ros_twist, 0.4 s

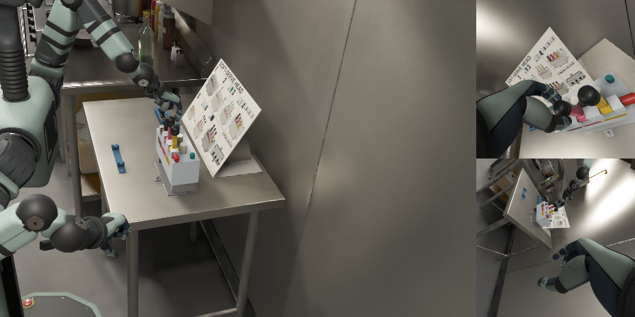R 341 -385 1117, 34 16 -93, 31 91 27, 28, tips 13 11 104, 13 67 106, 5 37 62, -8 34 55. L 450 224 1087, -1 1 -100, -81 -58 0, 33, tips 13 -16 105, 20 -62 105, 6 -62 106, -9 -34 55. Base. Camera 434 -1265 1954, 14 82 -56, 99 -10 10

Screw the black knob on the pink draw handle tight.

right_twist: {linear: {x: 0.000, y: 0.001, z: 0.000}, angular: {x: 0.00, y: 0.00, z: 0.00}}
right_gripper: {position: 0.029}
right_thumb: {thumb_x: 0.000, thumb_y: 0.000, thumb_z: 0.000}
right_index: {index_x: 0.000, index_y: 0.000, index_z: 0.000}
right_middle: {middle_x: 0.000, middle_y: 0.000, middle_z: 0.000}
right_ring: {ring_x: 0.000, ring_y: 0.000, ring_z: 0.000}
left_twist: {linear: {x: 0.002, y: 0.001, z: 0.001}, angular: {x: 0.01, y: 0.00, z: 2.02}}
left_gripper: {position: 0.033}
left_thumb: {thumb_x: 0.000, thumb_y: 0.000, thumb_z: 0.000}
left_index: {index_x: 0.000, index_y: 0.000, index_z: 0.000}
left_middle: {middle_x: 0.000, middle_y: 0.000, middle_z: 0.000}
left_ring: {ring_x: 0.000, ring_y: 0.000, ring_z: 0.000}
cmd_vel: {linear: {x: 0.000, y: 0.000}, angular: {z: 0.000}}
